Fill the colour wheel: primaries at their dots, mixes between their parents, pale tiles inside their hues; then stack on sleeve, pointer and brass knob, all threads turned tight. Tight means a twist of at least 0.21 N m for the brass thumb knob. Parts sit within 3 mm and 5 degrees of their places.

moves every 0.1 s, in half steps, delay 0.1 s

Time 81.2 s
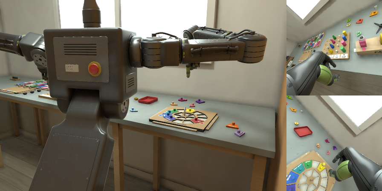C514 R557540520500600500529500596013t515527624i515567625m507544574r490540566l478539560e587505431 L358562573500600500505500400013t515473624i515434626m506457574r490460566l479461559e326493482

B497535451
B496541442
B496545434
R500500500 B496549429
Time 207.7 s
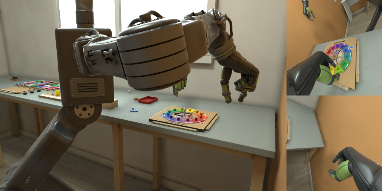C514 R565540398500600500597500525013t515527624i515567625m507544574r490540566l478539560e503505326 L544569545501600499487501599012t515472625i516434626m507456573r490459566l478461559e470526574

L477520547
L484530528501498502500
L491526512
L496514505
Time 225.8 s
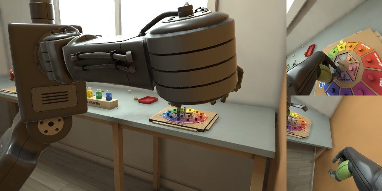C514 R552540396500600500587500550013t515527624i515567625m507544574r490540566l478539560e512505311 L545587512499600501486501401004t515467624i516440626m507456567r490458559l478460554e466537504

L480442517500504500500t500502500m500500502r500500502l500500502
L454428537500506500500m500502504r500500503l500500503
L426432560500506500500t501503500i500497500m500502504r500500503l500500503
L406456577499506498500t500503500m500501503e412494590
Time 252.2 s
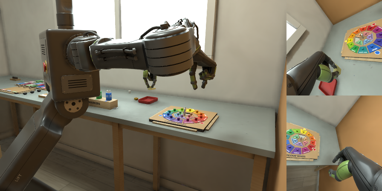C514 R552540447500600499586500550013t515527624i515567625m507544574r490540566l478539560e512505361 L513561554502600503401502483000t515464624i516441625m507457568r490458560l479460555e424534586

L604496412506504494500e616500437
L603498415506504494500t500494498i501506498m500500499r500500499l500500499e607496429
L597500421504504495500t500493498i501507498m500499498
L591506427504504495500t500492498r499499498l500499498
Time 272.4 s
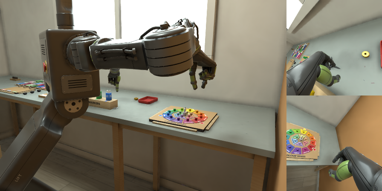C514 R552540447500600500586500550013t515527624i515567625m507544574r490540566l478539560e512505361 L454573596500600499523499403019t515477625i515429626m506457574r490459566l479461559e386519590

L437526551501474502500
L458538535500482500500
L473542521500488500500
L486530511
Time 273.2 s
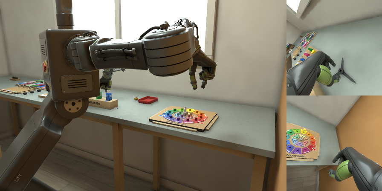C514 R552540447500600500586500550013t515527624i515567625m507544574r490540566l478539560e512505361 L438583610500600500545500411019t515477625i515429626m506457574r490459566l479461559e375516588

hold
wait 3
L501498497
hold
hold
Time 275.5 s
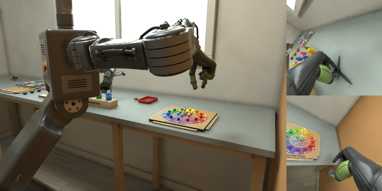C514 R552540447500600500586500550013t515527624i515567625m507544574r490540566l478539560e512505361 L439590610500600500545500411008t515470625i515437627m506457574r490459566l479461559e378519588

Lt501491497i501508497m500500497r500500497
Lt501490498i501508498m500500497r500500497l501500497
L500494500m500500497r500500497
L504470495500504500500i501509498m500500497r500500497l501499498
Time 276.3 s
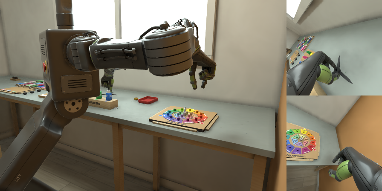C514 R552540447500600500586500550013t515527624i515567625m507544574r490540566l478539560e512505361 L444577605500600500534500406007t515469625i515438626m506456568r490460560l479461554e377517588

L593444419500558500500t500490497m500500497
L599472413500562500500m500500497r499499498l500499498
L600490414500562500500i502510497
L599498415500562500500
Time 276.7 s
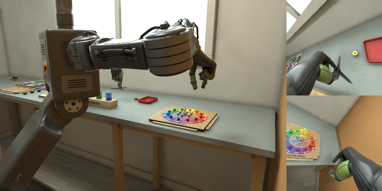C514 R552540447500600500586500550013t515527624i515567625m507544574r490540566l478539560e512505361 L465567588499600500491500400007t515469624i515438626m506456564r490458557l478459552e389519591

L598498414500562500500t501491498m500499499r500499499l500499499
L597498412499562498500e583518495
L598498414499560498500e582510493
L598498414499562498500e583506487
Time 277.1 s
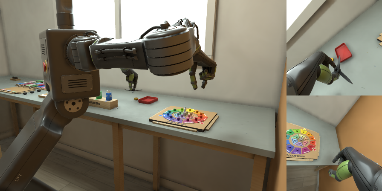C514 R552540447500600500586500550013t515527624i515567625m507544574r490540566l478539560e512505361 L486567569499600501448500415007t515469624i516439626m506455563r490457556l478458551e408524591

L598500414499562498500
L596500415497560499500
L598498414497562499500
L596498415499562498500e578498470
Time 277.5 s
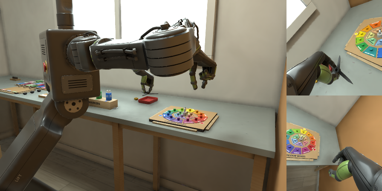C514 R552540447500600500586500550013t515527624i515567625m507544574r490540566l478539560e512505361 L508568550498600500415499447007t515469624i516439626m506455563r490457556l478458550e427526587

L596498415499562498500
L597498417499560498500
L597498417499560498500t503491497i501509497
L593498421499558498500
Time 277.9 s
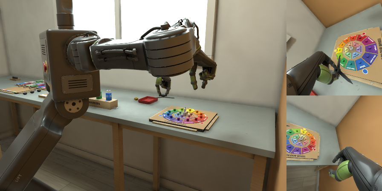C514 R552540446500600500586500550013t515527624i515567625m507544574r490540566l478539560e512506361 L530568532498600502400498491007t515469624i516439626m506455563r490457556l478458550e444526579

L588498424499556498500
L576500436499548498500
L561504450498538497500t500491498
L541518466496526498500e534504459
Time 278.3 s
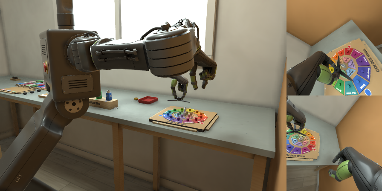C514 R552541446500600500586500550013t515527624i515567625m507544574r490540566l478539560e512506361 L548568516498600502405498530007t517469624i516439626m506455563r490457556l478458550e460525566

L524530481497516499500
L512526493
L502516496500502500500t500493498i501506498r500500501l501500501
Lt500495499i500504499m500500502r500500502l501501502
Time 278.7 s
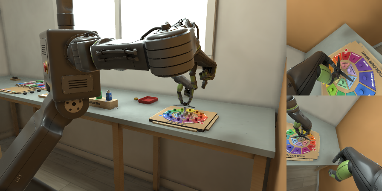C514 R552540447500600500586500550013t515527624i515567625m507544574r490540566l478539560e512505361 L553573512499600502408498540008t516469624i516439626m506455563r490457556l478458550e466527559

L497500499499500498500m500501503r500501503l501501503
Lm500501503r500501503
Lm500500503l500501502
hold
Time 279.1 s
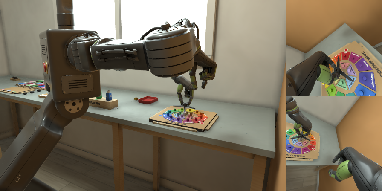C514 R552540446500600500586500550013t515527624i515567625m507544574r490540566l478539560e512505361 L554574511499600501409499541007t516469624i515438626m506456567r490458559l479459554e466527559

hold
L497498502
L495498503
hold
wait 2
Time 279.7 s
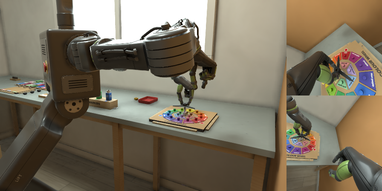C514 R552541446500600500586500550013t515527624i515567625m507544574r490540566l478539560e512505361 L553574512499600501409499540008t516469624i515438626m506456568r490458560l478460554e465527559

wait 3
L498496504499506498500
L499498505500512496500t499496499i501506498r500500501
L498500508500514496500
L499500505499514498500
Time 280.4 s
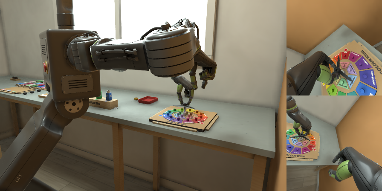C514 R552540446500600500586500550013t515527624i515567625m507544574r490540566l478539560e512505361 L553574512501600501411500546008t515470624i515438625m506456568r490459560l478460554e465528559

L498500504499510498500
L497502499
L498504501
L498506501
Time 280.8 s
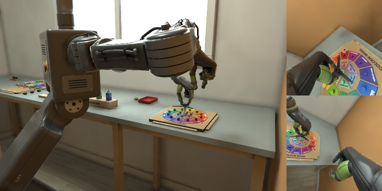C514 R552541446500600500586500550013t515527624i515567625m507544574r490540566l478539560e512505361 L554575513502600500414501551008t515470624i515439625m506456568r490458561l478460554e464529559

L496508500
L496506500
L497502502
L498500501
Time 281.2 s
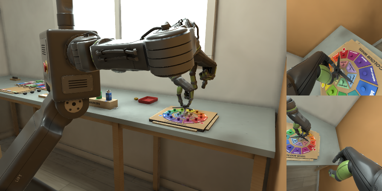C514 R552541446500600500586500550013t515527624i515567625m507544574r490540566l478539560e512505361 L553577513502600500414501551008t515470624i515438625m506456568r490458561l478460554e464530559

hold
hold
L497504502500494500500
L497512502498490501500
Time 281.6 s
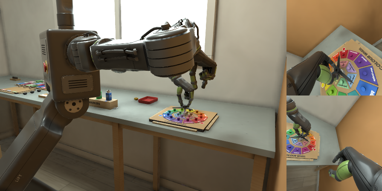C514 R552540446500600500586500550013t515527624i515567625m507544574r490540566l478539560e512505361 L554577513502600500413501550008t515470624i515438625m506456568r490458561l478460554e464530559

L497520502498492501500t501494499i501505499
L497520502
L497516499
L497510499
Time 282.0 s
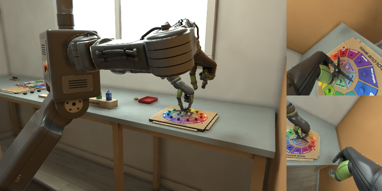C514 R552541446500600500586500550013t515527624i515567625m507544574r490540566l478539560e512505361 L553581513501600500411501546007t515469624i516438626m506456568r490458561l478460554e464532559

hold
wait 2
Lt500498499i500503499
L498498501499498498500t500501500i500501500
Lt500502500i500498500
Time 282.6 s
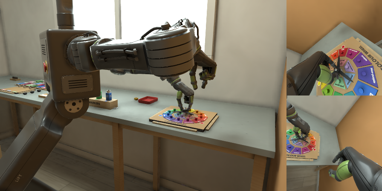C514 R552540446500600500586500550013t515527624i515567625m507544574r490540566l478539560e512505361 L554583513501600500411501546008t515469624i516438626m506456568r490458561l478460554e464533558

L497494502t500504500i500496500
L497472502t500504500i500495500
L495450503500502500500m500500501r500500501l500500501
L484440516m500500502r500500502l500500502
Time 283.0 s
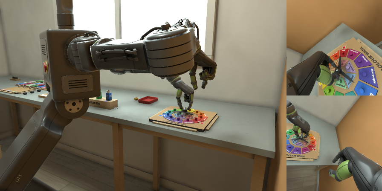C514 R552541447500600500586500550013t515527624i515567625m507544574r490540566l478539560e512505361 L553579513502600500411502545014t515474624i516433626m506456568r490458561l478460555e464532559

L473448533t500505500i499495500m500500502l500500503e483470534
L467466543t500507500i499493500m500500502r500500502l500500502
L467486543m500500502r500500502l500500502
L476498530m500500502r500500502
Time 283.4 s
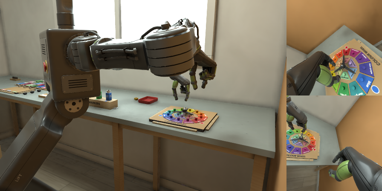C514 R552540447500600500586500550013t515527624i515567625m507544574r490540566l478539560e512505361 L548570520502600500411502546023t515479624i515427626m507456570r490459563l478460557e460527566

L488498514m500500502l501500501
L495498503m500500502r500501501
Lr500501501l501501501
L497498502m500500501
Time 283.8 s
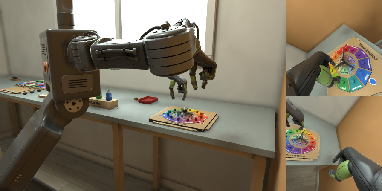C514 R552541446500600500586500550013t515527624i515567625m507544574r490540566l478539560e512505361 L546570523502600499411502546025t515481624i515425626m507456573r490459565l479460559e457527569

Lm500501501
Lr500500501
hold
Lt500501500i500499500m500500501
Lt500507501i501491501m499500509
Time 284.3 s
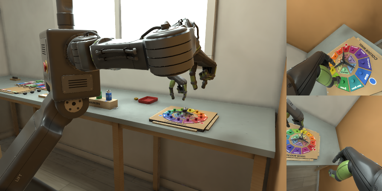C514 R552540446500600500586500550013t515527624i515567625m507544574r490540566l478539560e512505361 L546570523502600499411502546025t515481624i515425626m507457574r490460566l479461560e457527569

Lt500518501i503481501m498486534
Lt500526499i507475499m498458547
Lt501523498i504482498m500446537
Li505489498m502455515
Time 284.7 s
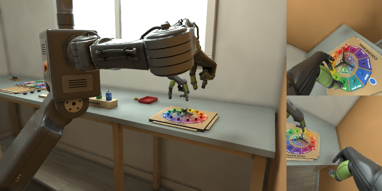C514 R552540446500600500586500550013t515527624i515567625m507544574r490540566l478539560e512505361 L546570523502600499411502546073t515503625i520401626m504430619r490460566l479461560e457527569

Lm502475502
Lm501489499
Lt500501500
hold
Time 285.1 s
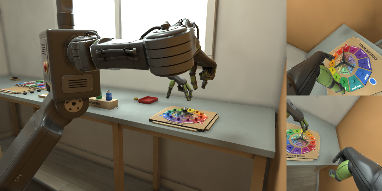C514 R552540446500600500586500550013t515527624i515567625m507544574r490540566l478539560e512505361 L546570523502600499411502546096t515512623i523396625m506394626r490460566l479461560e457527569

Lt500492502i501504501m500504500
L488498512502494499500t500487502i501512501m500512500
L476498526502486499500t500486501m500512500
L456498552500474500500i500506499m500512500
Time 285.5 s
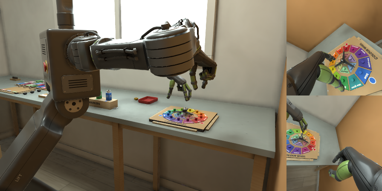C514 R552541446500600500586500550013t515527624i515567625m507544574r490540566l478539560e512505361 L545570525502600500410502543085t515504625i524406627m506402625r490460566l479461560e456527570

L437498577498462501500i500507499m500512500
L424498595498454501500i500509499m500512500
L418498600501450502500t499498498i500510500m500512500e411494553
L417500603501450502500t499492499i500511500m500507500e407492546
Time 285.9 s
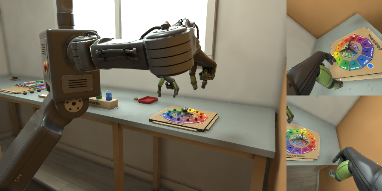C514 R552540447500600500586500550013t515527624i515567625m507544574r490540566l478539560e512505361 L531570542502600500401502515064t515496625i524416625m506417625r490460566l479461560e442528580

L416504601499448503500t500489500i500505500m500505500e409490538
L421508598498450501500t500489500i500505500m500504500
L425512593498454501500t500498500r500500499
L433512582501458502500t500499500r500501500
